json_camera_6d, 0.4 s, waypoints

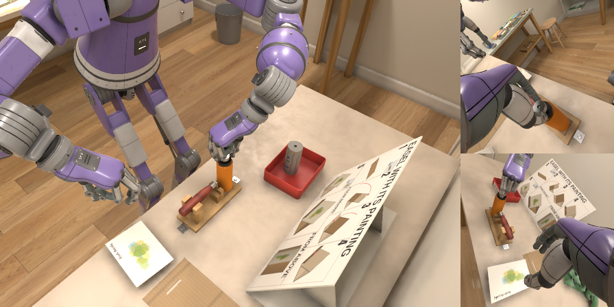R -232 83 706, -2 68 73, 100 1 2, 51, tips 15 14 124, 24 80 125, 7 80 125, -10 40 66. L -13 4 889, -3 68 74, 94 -24 25, 12, tips 16 -29 125, 16 -67 126, 7 -45 63, -11 -42 56. Base. Camera 803, 2 -68 -74
{"right": {"position": [-0.232, 0.083, 0.706], "rotation": [-0.010, -0.734, 0.679, 1.000, 0.005, 0.020], "gripper": 0.051, "thumb": [0.015, 0.014, 0.124], "index": [0.024, 0.080, 0.125], "middle": [0.007, 0.080, 0.125], "ring": [-0.010, 0.040, 0.066]}, "left": {"position": [-0.013, 0.004, 0.889], "rotation": [-0.346, -0.697, 0.627, 0.938, -0.238, 0.253], "gripper": 0.012, "thumb": [0.016, -0.029, 0.125], "index": [0.016, -0.067, 0.126], "middle": [0.007, -0.045, 0.063], "ring": [-0.011, -0.042, 0.056]}, "base": [0.000, 0.000, 0.000]}

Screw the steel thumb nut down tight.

{"right": {"position": [-0.232, 0.083, 0.707], "rotation": [-0.010, -0.734, 0.679, 1.000, 0.005, 0.020], "gripper": 0.050, "thumb": [0.015, 0.014, 0.124], "index": [0.024, 0.080, 0.125], "middle": [0.006, 0.080, 0.125], "ring": [-0.010, 0.040, 0.065]}, "left": {"position": [-0.012, 0.004, 0.890], "rotation": [-0.732, -0.509, 0.453, 0.681, -0.534, 0.501], "gripper": 0.023, "thumb": [0.015, -0.020, 0.125], "index": [0.016, -0.073, 0.126], "middle": [0.007, -0.043, 0.070], "ring": [-0.010, -0.040, 0.062]}, "base": [0.000, 0.000, 0.000]}
